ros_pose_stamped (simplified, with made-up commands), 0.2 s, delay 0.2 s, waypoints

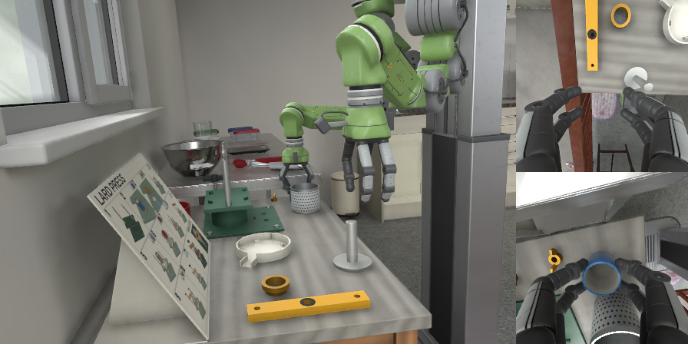R 369 -178 46, 0 0 -100, -99 17 0, 37, tips 19 -26 146, 18 26 146, -18 28 146, -18 -28 146. L 360 478 206, 0 0 -100, 0 -100 0, 60, tips 18 38 147, 18 -38 147, -18 -38 147, -18 38 147. Base. Camera 610 1153 399, -8 -98 -21, -99 10 -7
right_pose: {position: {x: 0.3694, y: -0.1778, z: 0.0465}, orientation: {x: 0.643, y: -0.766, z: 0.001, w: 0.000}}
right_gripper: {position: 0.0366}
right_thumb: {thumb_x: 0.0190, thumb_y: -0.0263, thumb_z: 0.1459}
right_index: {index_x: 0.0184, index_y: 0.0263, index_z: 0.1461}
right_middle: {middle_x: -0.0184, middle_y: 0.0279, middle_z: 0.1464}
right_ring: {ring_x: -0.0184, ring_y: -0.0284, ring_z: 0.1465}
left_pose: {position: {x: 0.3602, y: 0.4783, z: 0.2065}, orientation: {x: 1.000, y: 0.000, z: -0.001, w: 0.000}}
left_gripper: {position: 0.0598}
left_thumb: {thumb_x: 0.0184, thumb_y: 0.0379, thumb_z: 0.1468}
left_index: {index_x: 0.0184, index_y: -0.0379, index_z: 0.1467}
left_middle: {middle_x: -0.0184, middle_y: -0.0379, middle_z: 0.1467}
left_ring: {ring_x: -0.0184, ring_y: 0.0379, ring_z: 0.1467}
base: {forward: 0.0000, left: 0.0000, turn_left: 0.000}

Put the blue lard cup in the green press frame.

right_pose: {position: {x: 0.3793, y: -0.1787, z: 0.0765}, orientation: {x: 0.602, y: -0.798, z: -0.001, w: -0.003}}
right_gripper: {position: 0.0216}
right_thumb: {thumb_x: 0.0180, thumb_y: -0.0172, thumb_z: 0.1439}
right_index: {index_x: 0.0184, index_y: 0.0123, index_z: 0.1422}
right_middle: {middle_x: -0.0184, middle_y: 0.0119, middle_z: 0.1414}
right_ring: {ring_x: -0.0184, ring_y: -0.0114, ring_z: 0.1415}
left_pose: {position: {x: 0.3611, y: 0.4785, z: 0.2063}, orientation: {x: 1.000, y: 0.000, z: 0.000, w: 0.000}}
left_gripper: {position: 0.0595}
left_thumb: {thumb_x: 0.0184, thumb_y: 0.0381, thumb_z: 0.1468}
left_index: {index_x: 0.0184, index_y: -0.0376, index_z: 0.1467}
left_middle: {middle_x: -0.0184, middle_y: -0.0376, middle_z: 0.1467}
left_ring: {ring_x: -0.0184, ring_y: 0.0376, ring_z: 0.1467}
base: {forward: -0.0002, left: 0.0001, turn_left: 0.000}
